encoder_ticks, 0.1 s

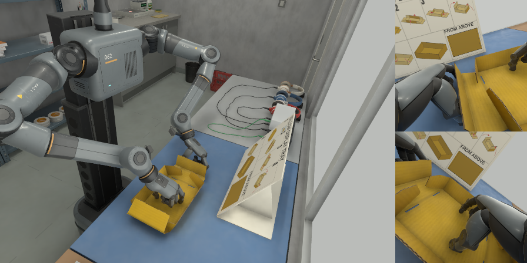R joints 37 78 -75 119 25 -35 72, 509 -209 836, -4 11 -99, 98 22 -1, 46, tips 17 4 123, 27 89 124, 6 44 75, -13 41 67. L joints 74 43 -112 112 10 -55 146, 506 -27 835, 7 -39 -92, -98 -18 1, 34, tips 16 -12 111, 27 -81 113, 6 -44 75, -13 -40 67. Torso joints 680. Camera 828 -699 1541, -36 75 -56, 87 49 10
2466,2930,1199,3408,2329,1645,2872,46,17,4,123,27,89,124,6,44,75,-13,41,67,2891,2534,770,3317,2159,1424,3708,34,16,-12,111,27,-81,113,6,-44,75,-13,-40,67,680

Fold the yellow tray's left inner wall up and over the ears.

2434,2911,1208,3385,2280,1661,2904,31,25,15,124,27,87,124,6,44,74,-13,41,68,2946,2504,771,3328,2253,1384,3669,34,18,-12,112,27,-80,113,6,-44,75,-13,-40,67,678
